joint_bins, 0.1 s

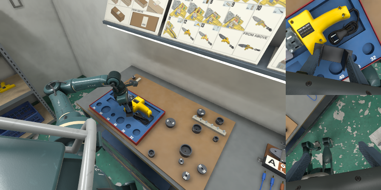R joints -15 136 40 95 -44 100 -148, 381 -292 1159, 0 0 -100, 0 -100 0, 110. L joints 93 114 -81 131 -85 86 5, 277 442 928, 22 -5 -97, -20 -98 0, 57. Torso joints 308. Base. Camera 219 -112 1561, 18 68 -71, 96 -29 -4

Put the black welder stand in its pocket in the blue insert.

128 127 128 129 127 127 128 255 130 138 126 124 124 129 136 104 130 128 128 128
